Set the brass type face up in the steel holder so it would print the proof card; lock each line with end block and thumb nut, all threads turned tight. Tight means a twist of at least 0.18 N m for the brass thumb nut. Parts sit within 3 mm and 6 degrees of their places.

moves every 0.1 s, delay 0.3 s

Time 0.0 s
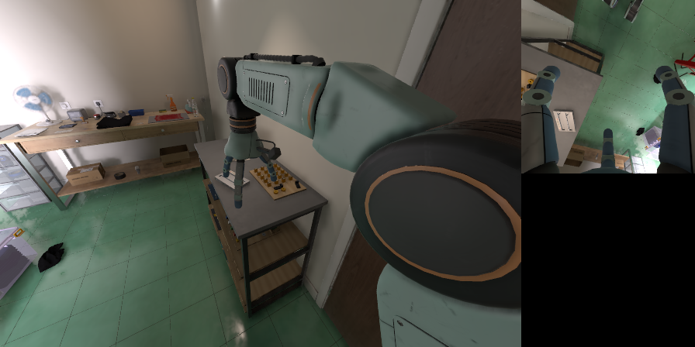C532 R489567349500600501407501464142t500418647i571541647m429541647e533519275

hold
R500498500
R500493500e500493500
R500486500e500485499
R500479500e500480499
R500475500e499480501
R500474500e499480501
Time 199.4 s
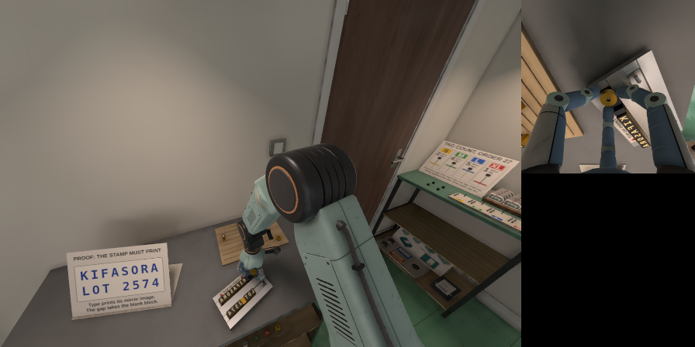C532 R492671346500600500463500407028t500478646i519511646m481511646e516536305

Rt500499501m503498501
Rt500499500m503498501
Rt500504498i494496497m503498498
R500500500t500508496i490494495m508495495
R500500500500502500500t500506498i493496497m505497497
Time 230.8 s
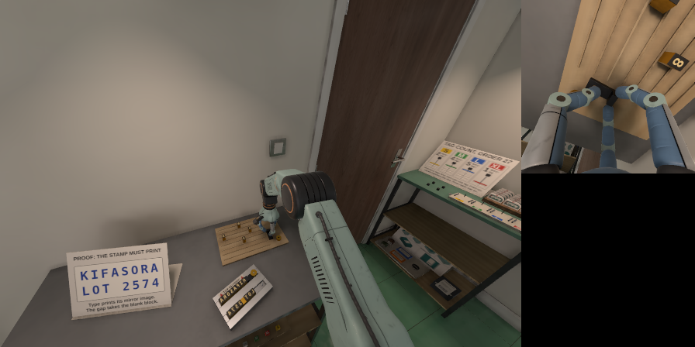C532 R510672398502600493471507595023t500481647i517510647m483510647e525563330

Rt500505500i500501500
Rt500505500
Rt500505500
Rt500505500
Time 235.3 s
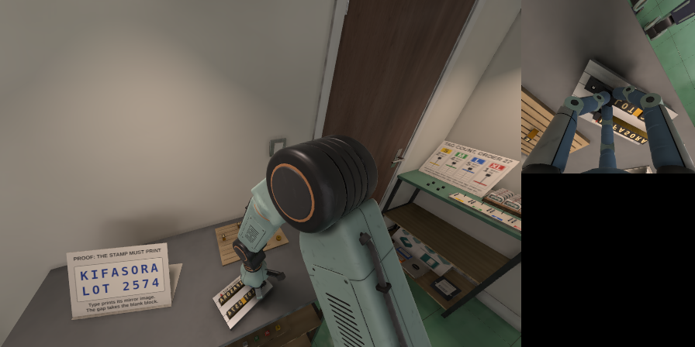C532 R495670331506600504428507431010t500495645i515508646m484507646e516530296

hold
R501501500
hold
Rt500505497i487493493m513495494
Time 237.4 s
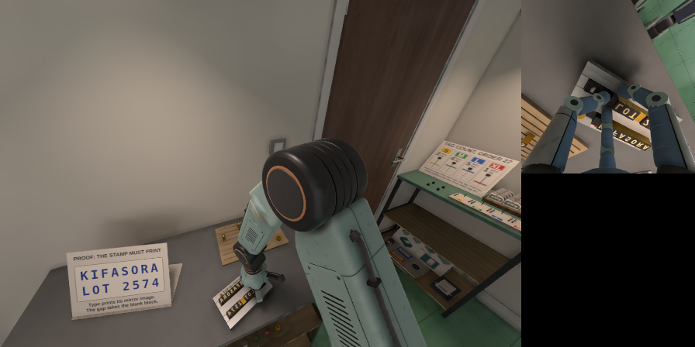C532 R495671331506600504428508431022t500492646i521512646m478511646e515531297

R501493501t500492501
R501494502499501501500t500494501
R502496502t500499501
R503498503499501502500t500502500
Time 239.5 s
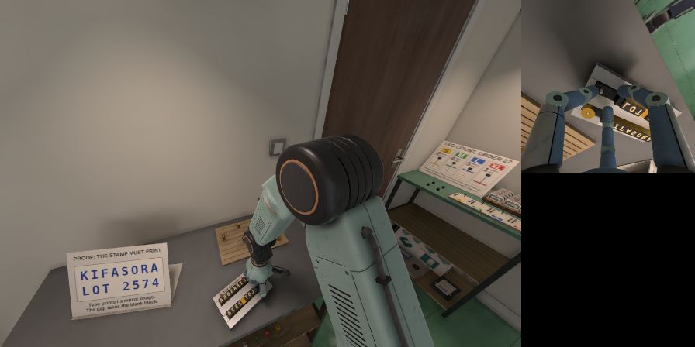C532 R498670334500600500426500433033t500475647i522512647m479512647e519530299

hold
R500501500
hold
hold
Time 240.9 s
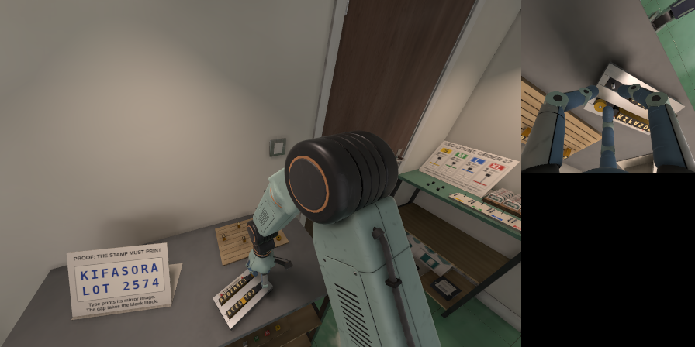C532 R502664343500600500424500434033t500475647i522512647m479512647e524529299

R520501548
R520502548500502499500
R520504547500503499500
R518506543501502500500
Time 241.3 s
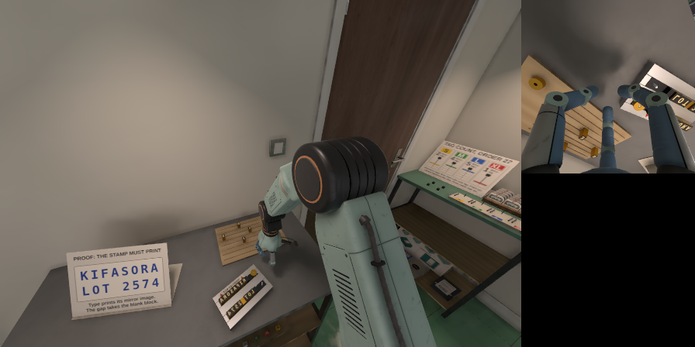C532 R510663363500600500422499437033t500475647i522512647m479512647e528536309

R516507539501502500500
R511507528
R507506517
R504503509
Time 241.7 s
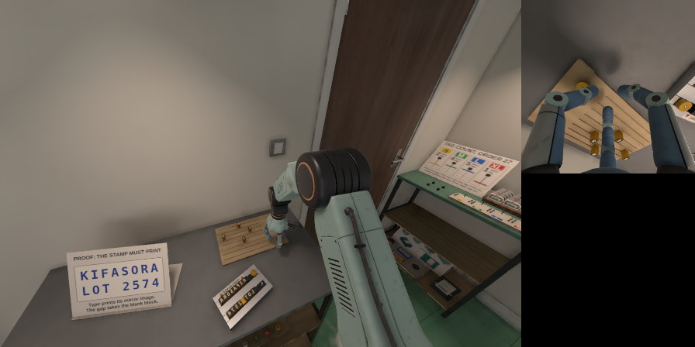C532 R519666384500600499420500440033t500475647i522512647m479512647e531545320

hold
hold
hold
hold
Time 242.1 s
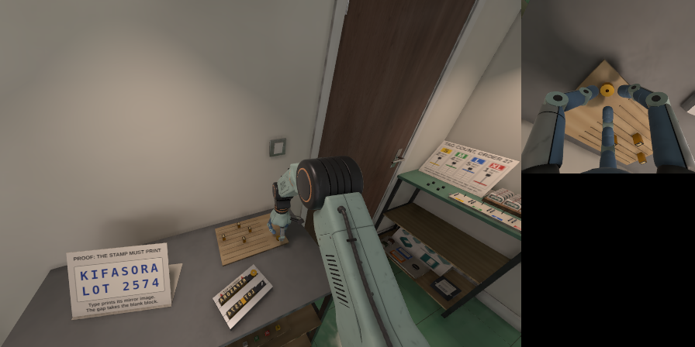C532 R522667389500600500420500440033t500475647i522512647m479512647e532549323

R499504501
R499508501
R500512500
R500514500
R500513500500501500500
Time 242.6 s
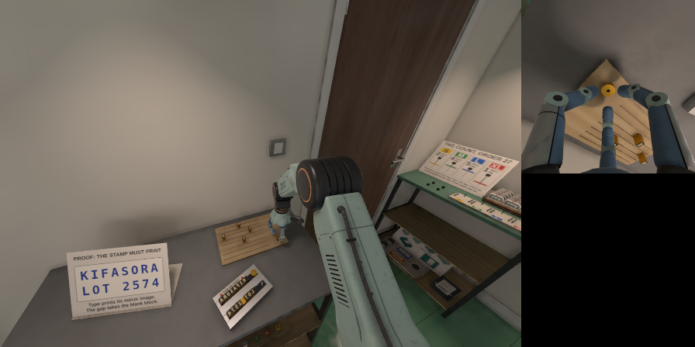C532 R521669389500600500420500440033t500475647i522512647m479512647e531550324

R500509500
hold
R500502500
hold
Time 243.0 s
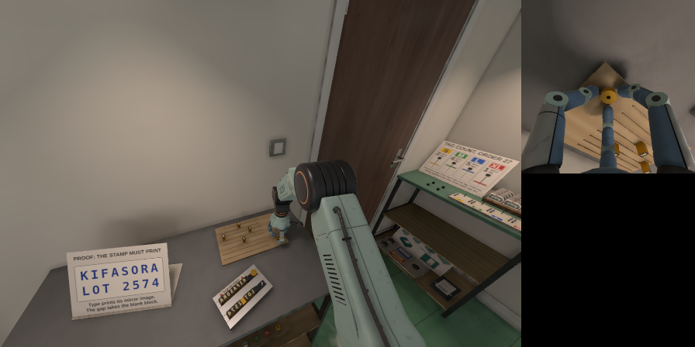C532 R521674389500600500419500441033t500475647i522512647m479512647e531553326

hold
Rt500505500i495497500m505498500
hold
Rt500505500i495497500m505498500
Rt500505500i495497500m505497500
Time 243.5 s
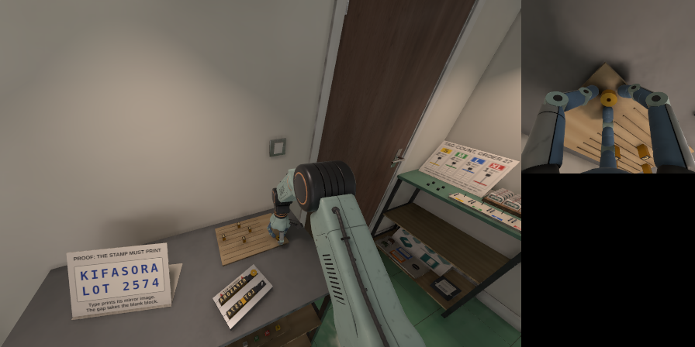C532 R521675389500600500419500441031t500476647i521512647m480511647e531553326

Rt500505500i495497500m505497500
Rt500501500i497499499m502499499
Rt500505498i492496496m507496496
Rt500509495i487493493m512493493
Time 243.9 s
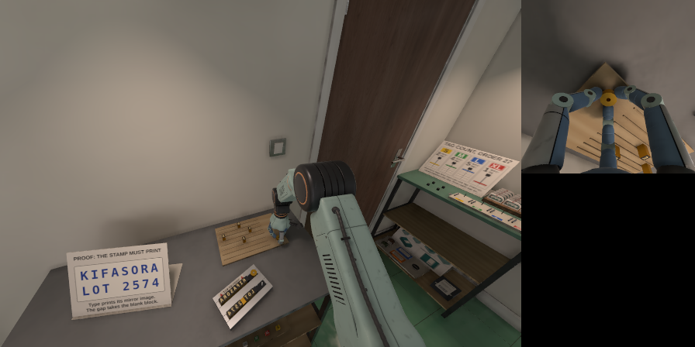C532 R521674389500600500419500441021t500482647i517509648m484509648e531553326

R500499500t500511494i485492491m515492492
R500494500
R500488499i486492492
R499483496500499500500
R497480492500497500500
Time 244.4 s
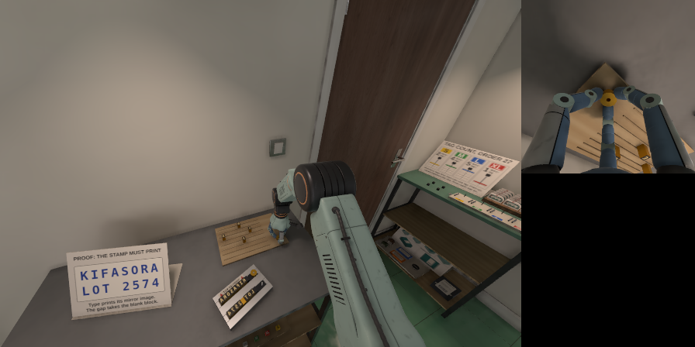C532 R521674389500600500419500441019t500483646i515509647m485509646e531552325

R493483482500494500500
R489489472500492500500
R485495462500489500500
R482498455500487500500
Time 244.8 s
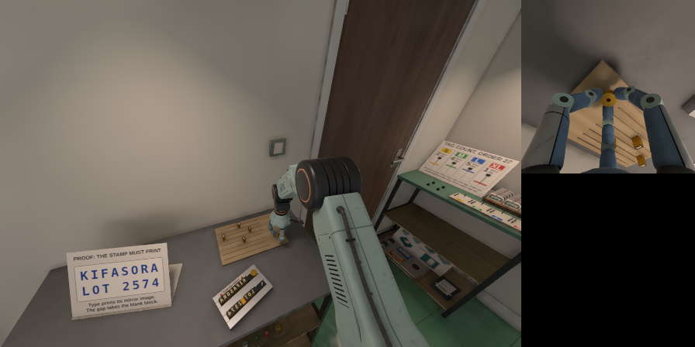C532 R520667387500600500421500438019t500483646i515509646m485509646e531546320

R481500451500485500500
R481500450499485500500
R481501450499485500500
R481502451499485500500
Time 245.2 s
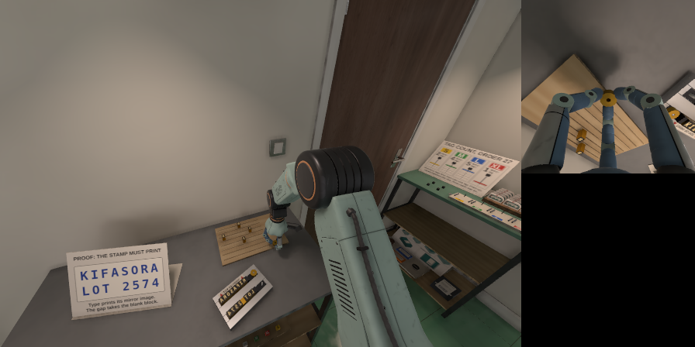C532 R513665369500600501433501426019t500483646i515509646m485509646e528537310

R483502455499487500500
R485503460499489500500
R489503471500491501500
R493503481500494501500
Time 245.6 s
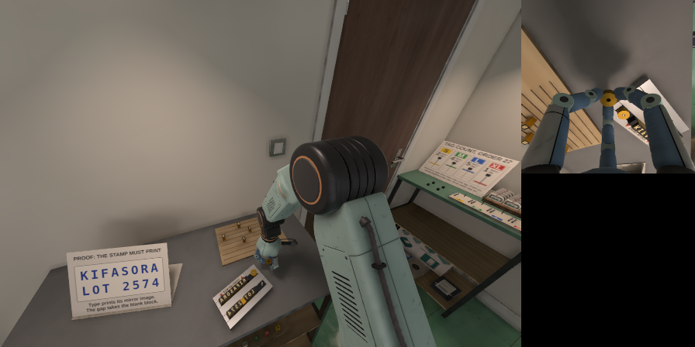C532 R505665348500600500452501412019t500483646i515509646m485509646e524530301

R496501490499497500500
hold
R499500500
hold
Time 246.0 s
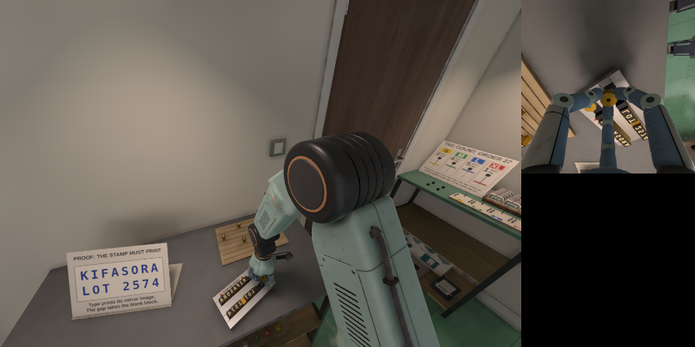C532 R500667336500600500462500407019t500483646i515509646m485509646e522529297

hold
hold
R501502500
R501504500
R500505500
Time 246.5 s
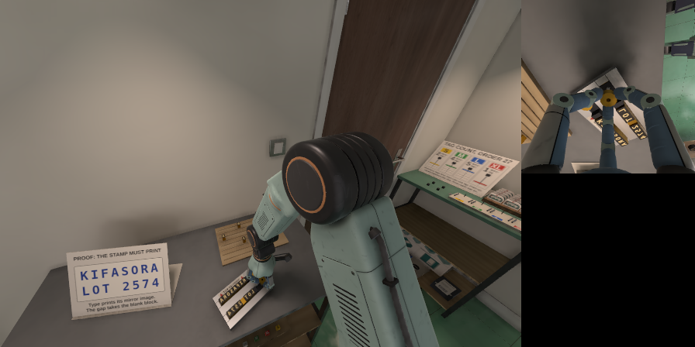C532 R500667336500600500462500407019t500483646i515509646m485509646e522529298

R500505501t500509496i487491493m515494493
R500505501
R500504500
R500504499
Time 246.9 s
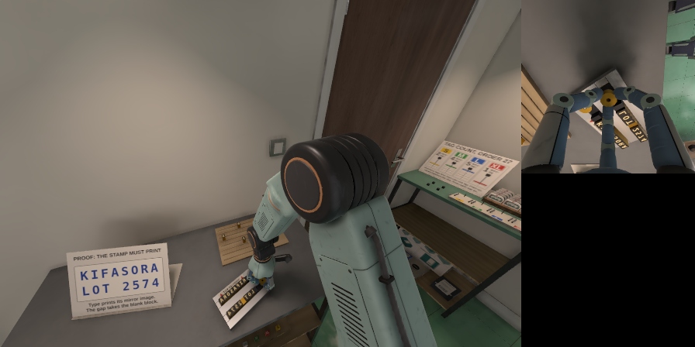C532 R500668336500600500462500407019t500483646i516509647m485509646e521530299

R500505499
R500500500i485493493m512493494
hold
hold
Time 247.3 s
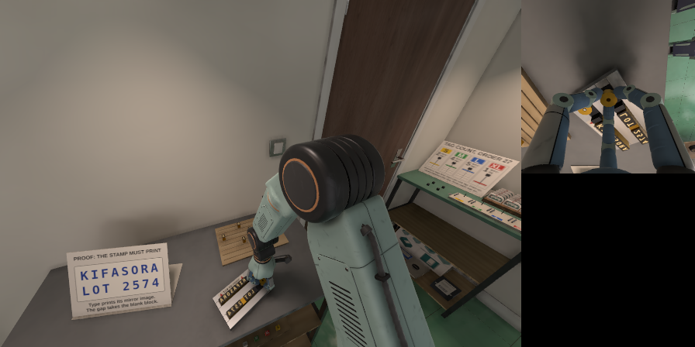C532 R500669337500600500462500407019t500482646i517508647m486509646e521530300

hold
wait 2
R500499500
R500498500
R499498500
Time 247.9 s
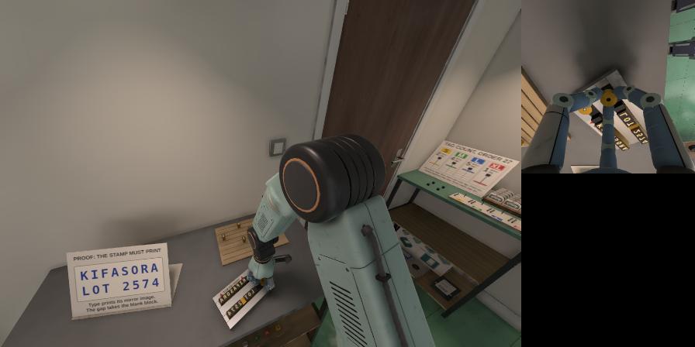C532 R500669337500600500462500407019t500483646i517508647m486509646e521530299

R499498500
Ri484493492
hold
hold
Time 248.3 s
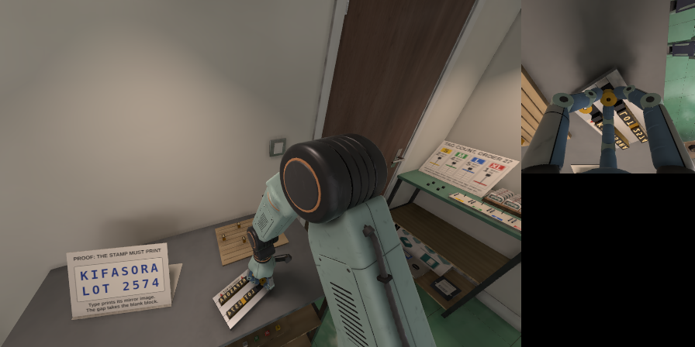C532 R500668337500600500462500407019t500483646i516508647m486509646e521530299

hold
R500500499
R499501499
R499503500
R500503500
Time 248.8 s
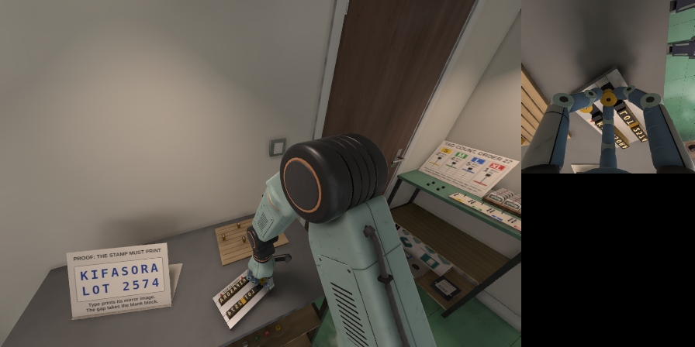C532 R500668337500600500462500407019t500483646i516509647m485509646e521530299

R501503500
R500503500
R500503500
R500502500
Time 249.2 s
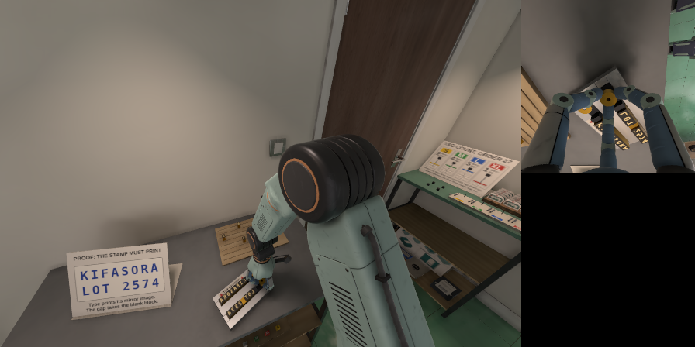C532 R500669336500600500462500407019t500483646i516509647m485509646e520530299

R500502500
R500502500
hold
hold
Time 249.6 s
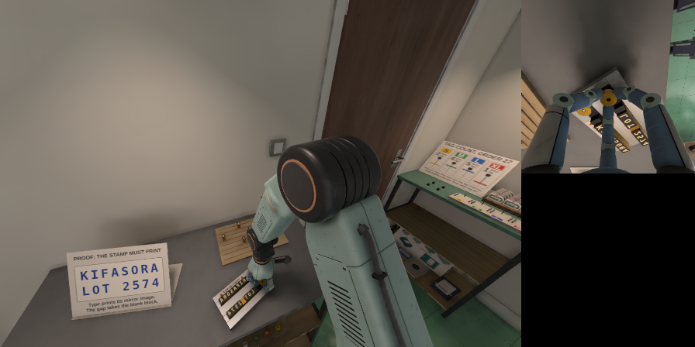C532 R500671336500600500462500407019t500483646i516509647m485509646e520531300

hold
R500501500
hold
hold
R500501500
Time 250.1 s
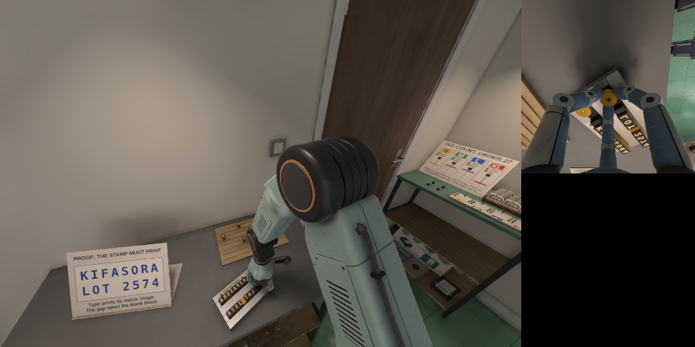C532 R500671336500600500462500407019t500483646i516509647m485509646e520531301

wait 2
R500500500500505500500
R500500500500512500500
R500500500500526500500
R500500500500540500500
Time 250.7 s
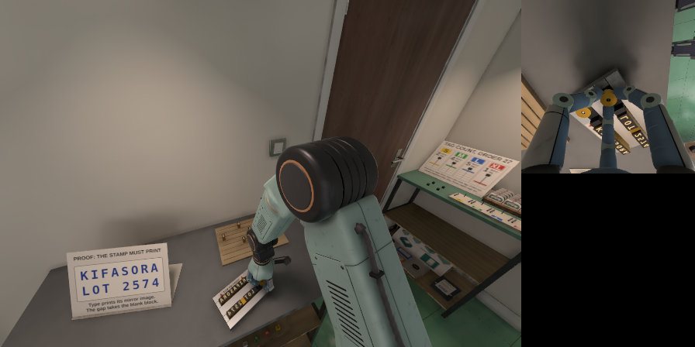C532 R500671336500600500460500408019t500483646i516508647m485509646e520531301

R500500500500547500500
R501500500500550500500
R501500500500552499500m512492494
R500501500500552499500
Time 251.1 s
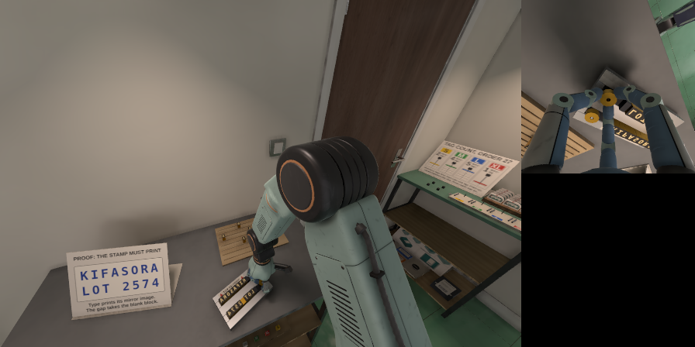C532 R500671336500600500420500441019t500483646i516508647m485509646e520531301

R500501500500552500500
R501500500500552500500
R500500500500551500500
R500501499500552500500
